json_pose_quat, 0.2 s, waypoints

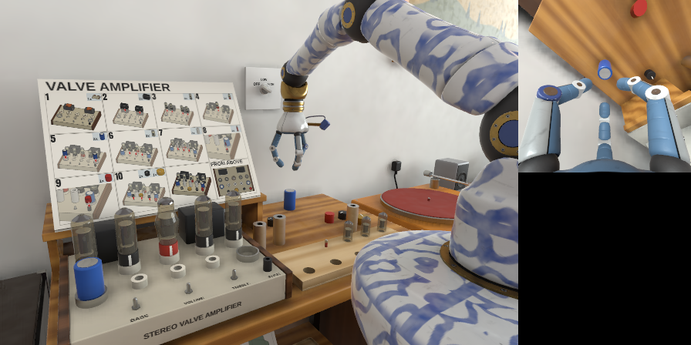R 676 -86 941, 0 0 -100, -27 96 0, 43, tips 0 -29 146, 26 14 147, -25 15 146. Base. Camera -84 456 1151, 84 -48 -25, -49 -87 1
{"arm": {"position": [0.676, -0.086, 0.941], "rotation": [0.000, -0.136, 0.991, 0.001], "gripper": 0.043, "thumb": [0.000, -0.029, 0.146], "index": [0.026, 0.014, 0.147], "middle": [-0.025, 0.015, 0.146]}, "base": [0.000, 0.000, 0.000]}

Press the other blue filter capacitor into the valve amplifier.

{"arm": {"position": [0.676, -0.084, 0.903], "rotation": [0.004, -0.136, 0.991, -0.001], "middle": [-0.025, 0.014, 0.146]}}
